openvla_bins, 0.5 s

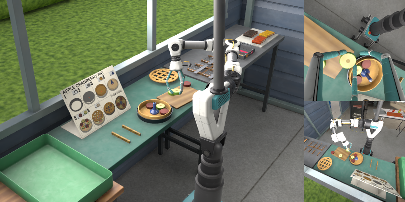R 166 -58 2432, 9 94 32, -63 30 -72, 53, tips 0 -37 199, 23 14 198, -30 19 199. Base. Camera 1355, 0 -85 -53

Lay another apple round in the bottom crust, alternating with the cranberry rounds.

69 168 65 127 130 128 55 128 128 128 128 128 128 128 128 128 128 128 128
